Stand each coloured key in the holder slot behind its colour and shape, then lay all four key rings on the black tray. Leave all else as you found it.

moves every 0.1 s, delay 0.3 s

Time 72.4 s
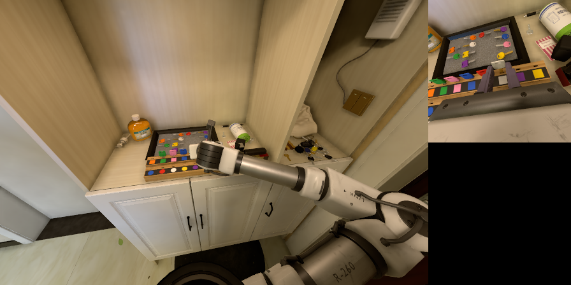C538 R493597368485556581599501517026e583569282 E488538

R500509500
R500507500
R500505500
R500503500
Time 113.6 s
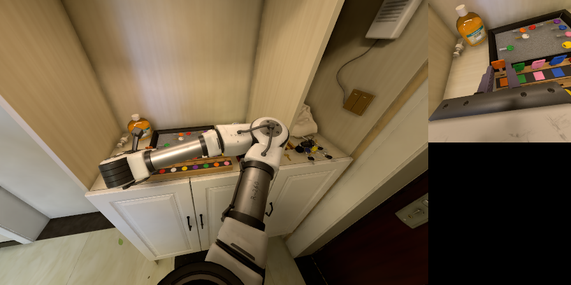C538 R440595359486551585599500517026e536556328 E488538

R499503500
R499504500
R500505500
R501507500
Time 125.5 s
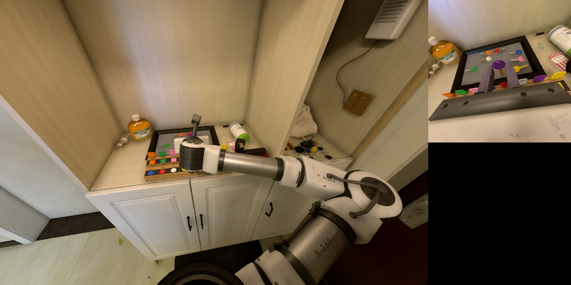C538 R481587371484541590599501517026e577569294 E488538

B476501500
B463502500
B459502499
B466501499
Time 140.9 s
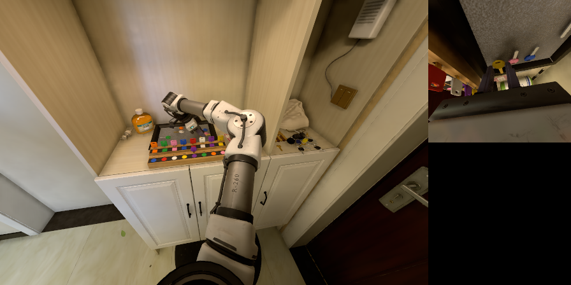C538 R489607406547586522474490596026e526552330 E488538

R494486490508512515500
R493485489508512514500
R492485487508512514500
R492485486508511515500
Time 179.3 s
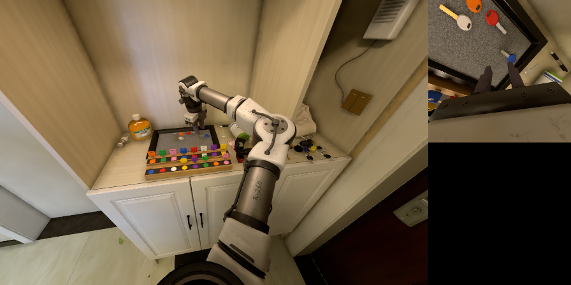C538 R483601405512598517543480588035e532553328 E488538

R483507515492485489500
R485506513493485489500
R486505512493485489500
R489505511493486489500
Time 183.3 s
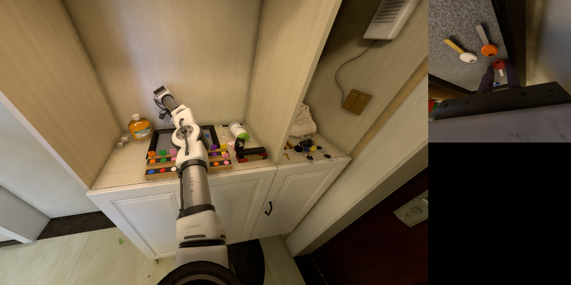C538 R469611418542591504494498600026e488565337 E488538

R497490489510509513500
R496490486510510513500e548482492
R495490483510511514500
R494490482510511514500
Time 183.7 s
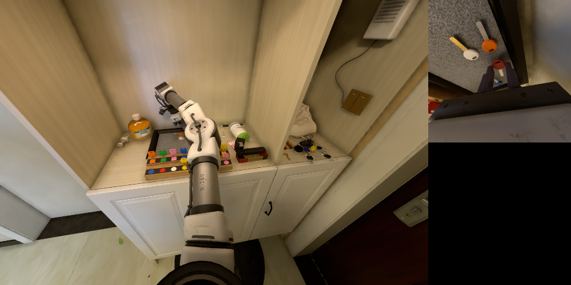C538 R468608416532594509504489599026e503559336 E488538

R493490480510510514500
R493489480510510514500
R492490478510510514500
R492490477510511514500e537504487
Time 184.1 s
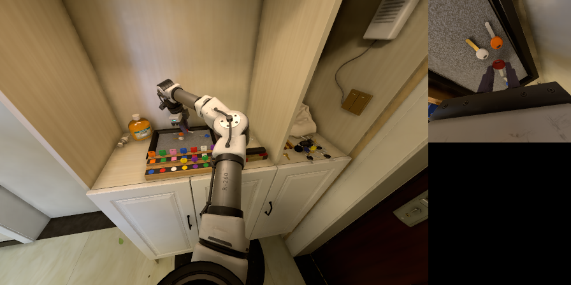C538 R466604410516597520522477595026e522553332 E488538

R492489477511511514500e535508488
R493489477511510514500
R492490476510510513500
R492490475510510513500
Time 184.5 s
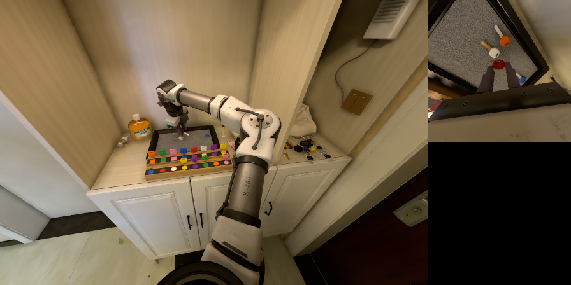C538 R463599400501594533541469586026e537553326 E488538

R491490476510510514500
R492490476510510514500
R492491476510511514500
R492491476511511514500
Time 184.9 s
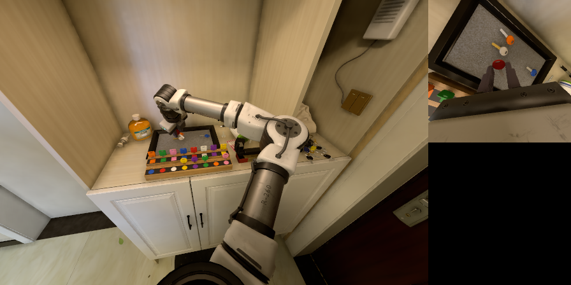C538 R460595391490587548559466574026e547552320 E488538

R492492476511510513500
R492492477510510513500
R492492478510510514500
R492493479511511514500
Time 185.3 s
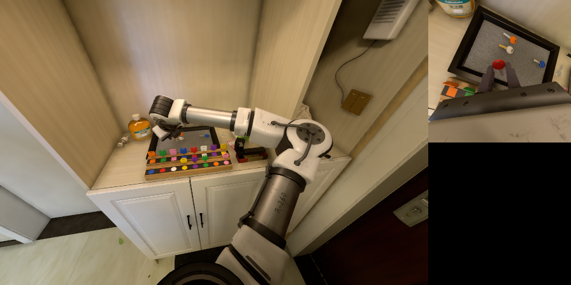C538 R457591381482575563575469558026e554551315 E488538

R493494480511511514500
R494495480511510513500
R494496482510510513500
R494498484510510513500
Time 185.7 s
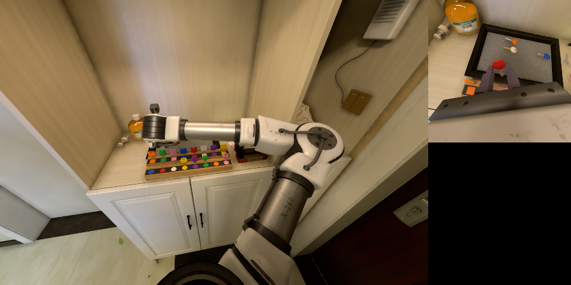C538 R453588370479559578589479540026e556552314 E488538

R495499487510510513500
R496500489509509512500
R497500491507507509500
R498500494505505506500
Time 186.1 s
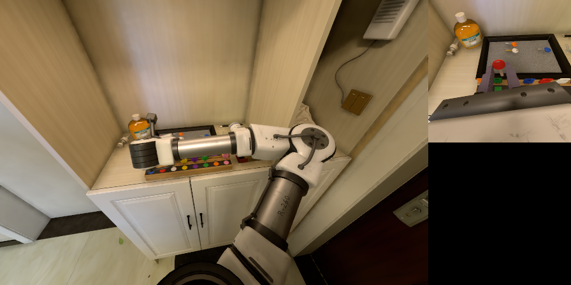C538 R451586364480545587596490527026e552555317 E488538

R500500498503503503500
hold
R500500500
R500500500500500500500
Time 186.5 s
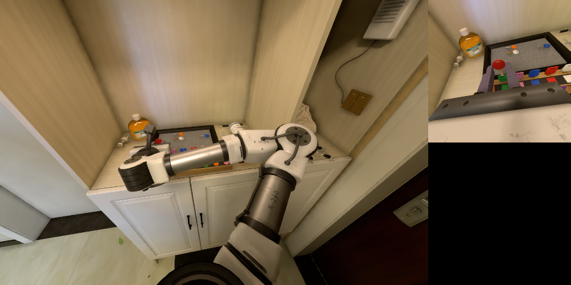C538 R450586361484534593599500517026e548557321 E488538

B499500500
B491500500
B478501500
B470502500
B473501500
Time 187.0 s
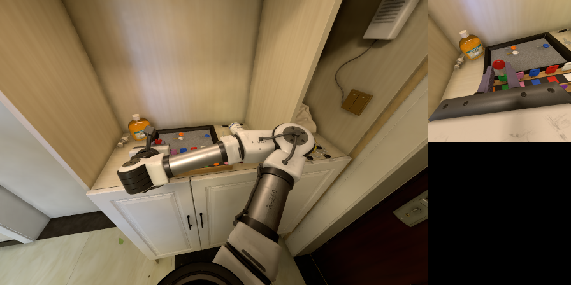C538 R450587361484534593599500517026e549556320 E488538

hold
hold
hold
hold
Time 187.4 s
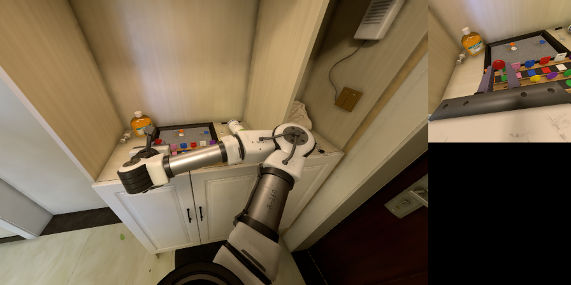C538 R450586361484533593599500517026e549557322 E488538

hold
hold
hold
hold
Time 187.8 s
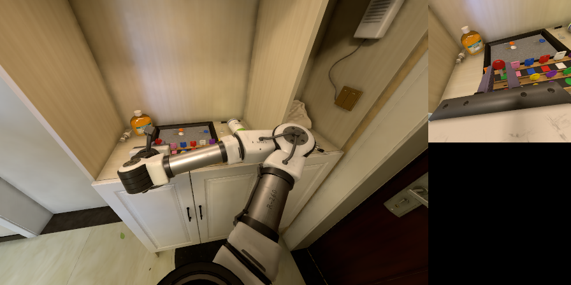C538 R450586361484534593599500517026e548557321 E488538

hold
R499505500
R499510501
R498515502
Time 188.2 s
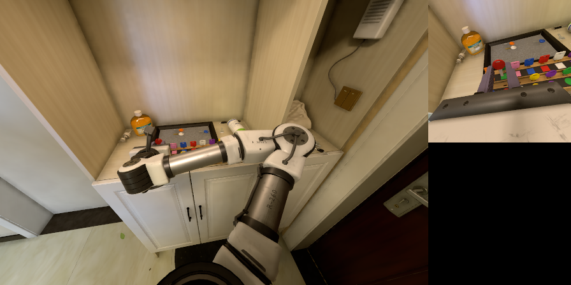C538 R450586361484534593599500517026e548557321 E488538

R499516501
R499517500
R500516499
R501513498
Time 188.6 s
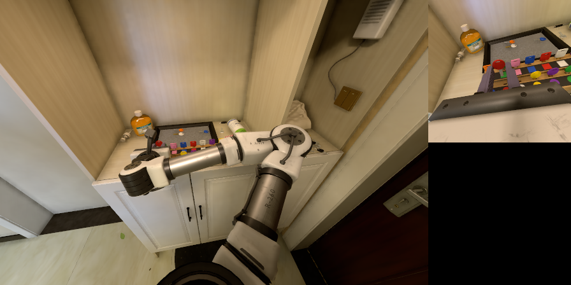C538 R450591362484534593599500517026e547559323 E488538

R501508497
R501504498
hold
hold
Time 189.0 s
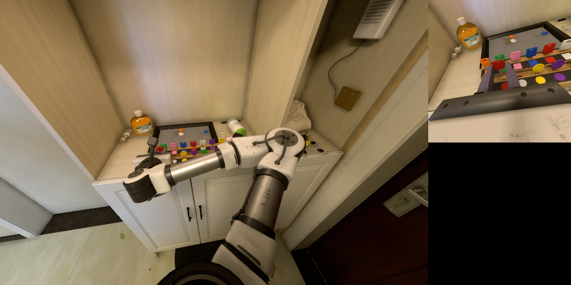C538 R450597361484534593599500517026e547562324 E488538

hold
R500502501
R499504503
R499505502
R500505501
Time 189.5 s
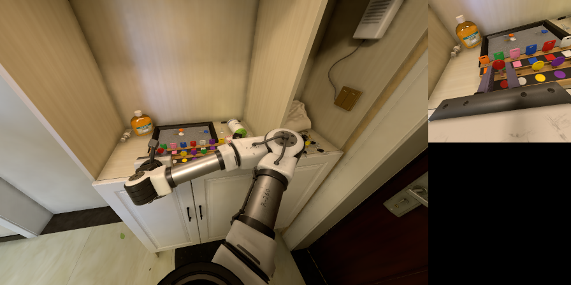C538 R450597361484534593599500517026e547562324 E488538

R500504500
R500505500
R500507500e499500501
R500509500
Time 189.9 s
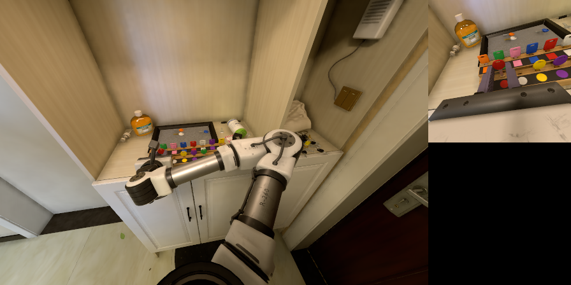C538 R450600361484534593599500517026e546563324 E488538

R500509500
R500509500500500501500
R500507500
R500505500
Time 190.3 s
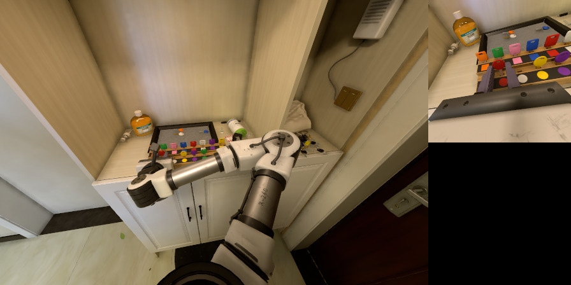C538 R450602361484534593599500517026e546564325 E488538

hold
hold
hold
R500500500500500500510
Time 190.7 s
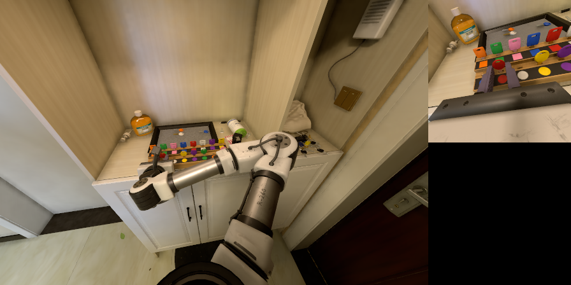C538 R450605361484533593599501517026e546566325 E488538

R500500500500500500509
hold
hold
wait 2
R500498500499500499500
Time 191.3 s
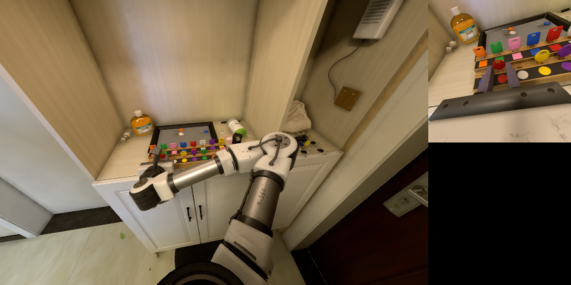C538 R450605362484533593599501517035e546566325 E488538

R500495500497500499500
R500490501493500499500
R500486501488500498500
R500482502484500497500
R500480503482500497500e503484493
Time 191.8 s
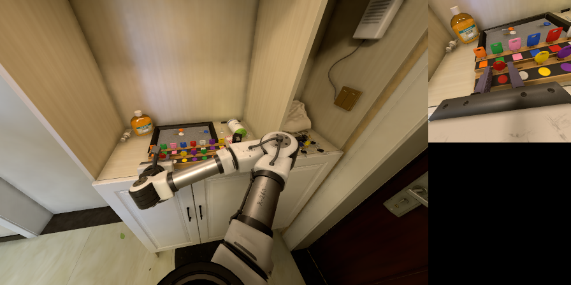C538 R450604361484536592599500517035e547564324 E488538

R500480505483502500500
R502483508485507504500
R506488512487511508500
R508492515488513509500
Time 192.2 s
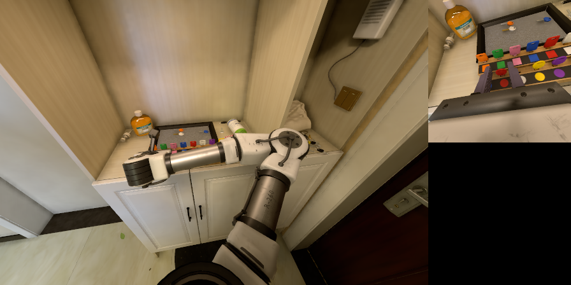C538 R450596363486556581599500516035e548559322 E488538

R510494517488513509500
R511496519488513508500
R513499520488513509500
R514501521488513509500
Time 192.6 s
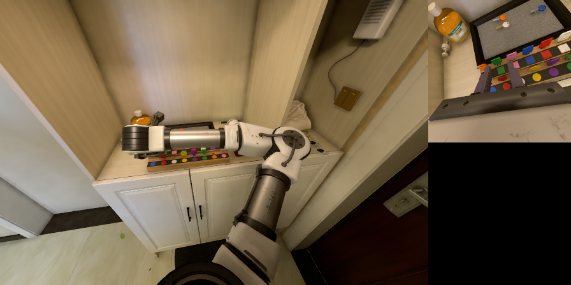C538 R452592368491570571599513500035e547561323 E488538

R515502523488513508500
R515503524489513508500
R516504524489513509500
R517506524488513509500
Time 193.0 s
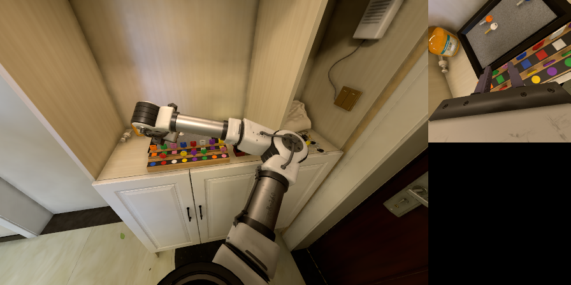C538 R458591376494580559595523479035e548564324 E488538

R517507524488512509500
R517507525488512508500
R518508525488513508500
R518508525489513508500
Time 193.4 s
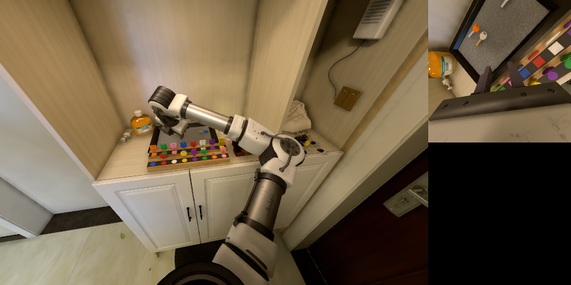C538 R464593386493589546586528457035e547569325 E488538

R517509525489513509500
R516509525489513509500
R517509524488513509500
R517509524488513508500
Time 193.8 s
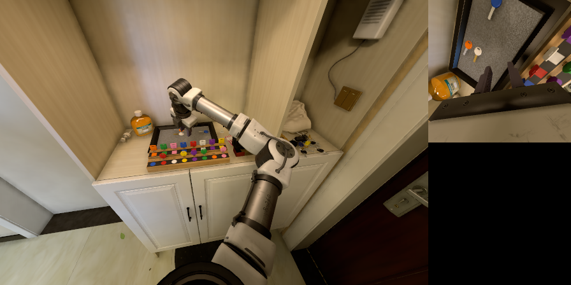C538 R471597396489594532573529438035e545572327 E488538

R516509523488513508500
R516509522489513509500
R515508521489513509500
R515508521489512509500
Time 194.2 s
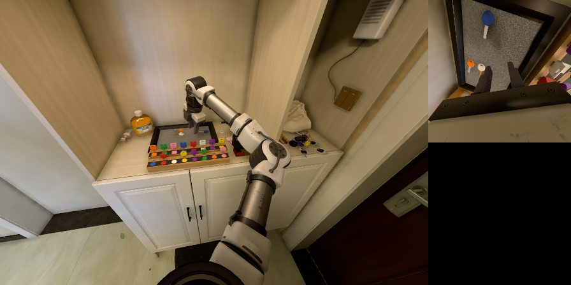C538 R479601407481597515554524419035e541574329 E488538

R513507519488512508500
R512507517488513508500
R510506515489513508500
R509505514490512508500
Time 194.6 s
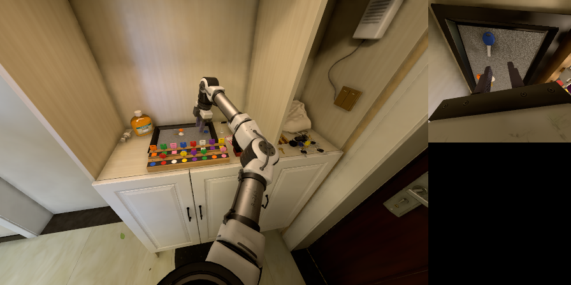C538 R484604415471596505539516409035e533575333 E488538

R507504511491510506500
R504502507493507504500
R502501503496504503500
R501500501
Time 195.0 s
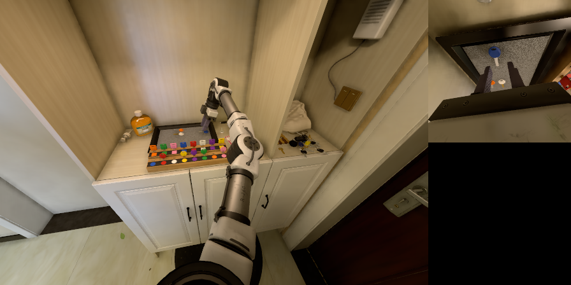C538 R488606421461592496521504402035e521573336 E488538

R502501500500501500500
hold
hold
hold
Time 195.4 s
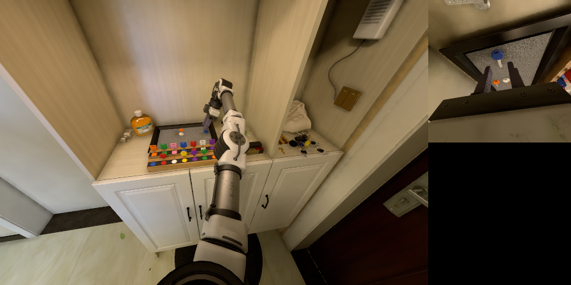C538 R489607422457590493516500401035e517571337 E488538

hold
R500506501500498500500
R501512501500497500500
R500514501
R500511501
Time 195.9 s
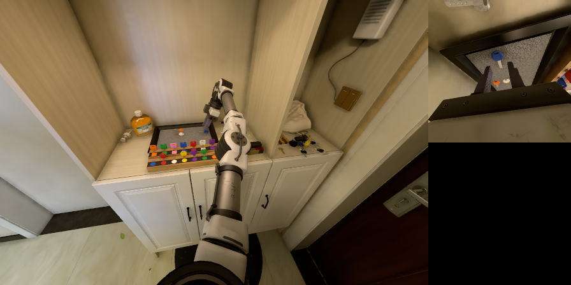C538 R489607422457590493515500401035e516572337 E488538

R500507500
R500505500
R500503500
hold
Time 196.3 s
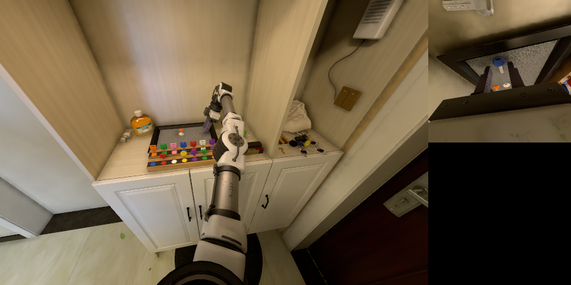C538 R489612422457590492518500402035e516574338 E488538

hold
R501500500500500500466
hold
R500500500
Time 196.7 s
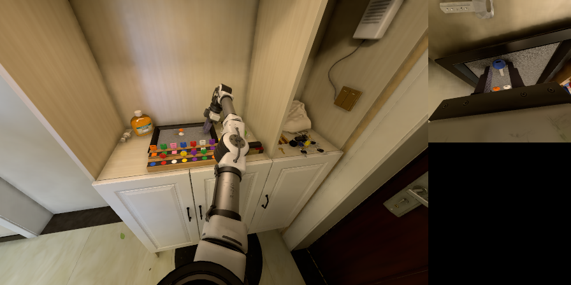C538 R489613422458590492518500402035e517574338 E488538

hold
hold
hold
hold
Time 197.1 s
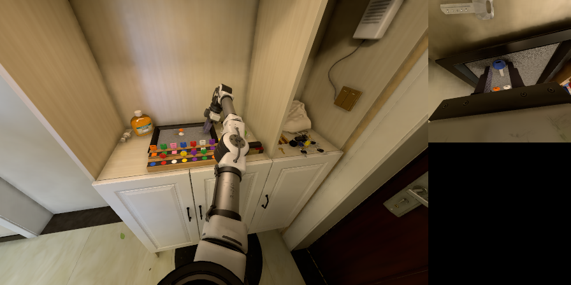C538 R490613422458590492518500402026e517574338 E488538

hold
R500497500
R500495500501499500500
R500492500503498498500
R500491499505496496500
R497489495508494494500
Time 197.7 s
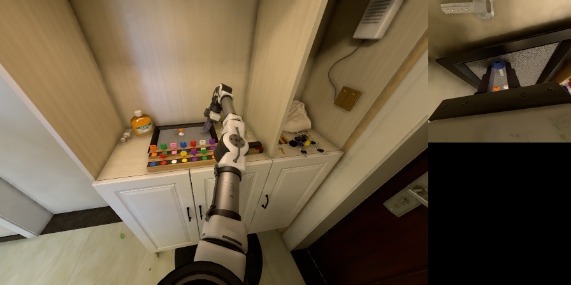C538 R490612422458590492518500402026e516574338 E488538

R493488491511492493500
R490487487513490492500
R488486484514489491500
R485486481514489490500
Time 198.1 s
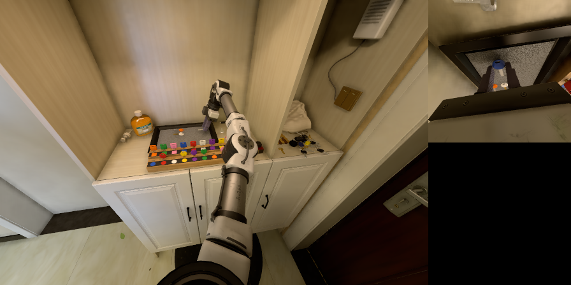C538 R488608420465594499526509404026e527575335 E488538

R484485478514489490500
R482485477514489490500e519497491
R481485476514489490500
R480486475513488491500
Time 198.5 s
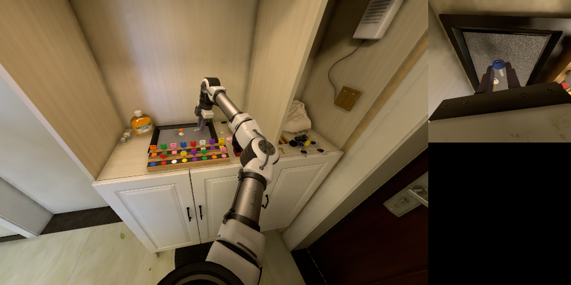C538 R483602413477596515543523413026e539574330 E488538

R479486473513488490500
R479486472514489490500
R478486472514489490500
R479487472514489491500
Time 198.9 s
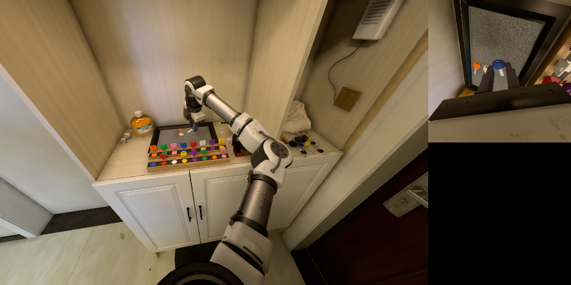C538 R475596403487594531560532427026e545572327 E488538

R478488472514489490500
R478490472514489490500
R478491472513489490500
R478493472513489490500
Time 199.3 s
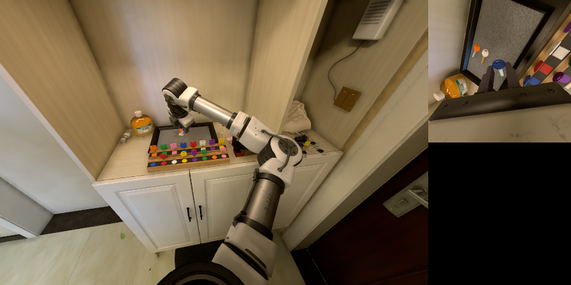C538 R466591391494587549575536445026e547566324 E488538

R478495473514489490500
R478498474514489490500
R479501475514489490500
R480504476514489491500
